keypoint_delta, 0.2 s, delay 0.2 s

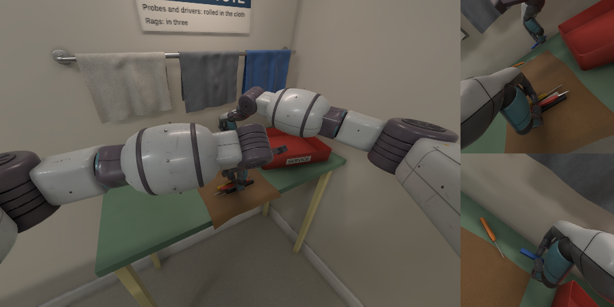R -14 390 741, -6 99 8, -58 -10 81, 0, tips 25 43 134, 28 69 135, 8 55 81. L 13 417 443, 1 100 1, 48 1 -88, 0, tips 25 -42 134, 27 -69 136, 9 -55 81. Base. Head -17 33. Camera 437, 0 54 84, 100 0 0

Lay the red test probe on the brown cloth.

R500500500t500503499i501496498m500499501 L500500500504500492495500508t500507500i499490500m500500507 B500500500
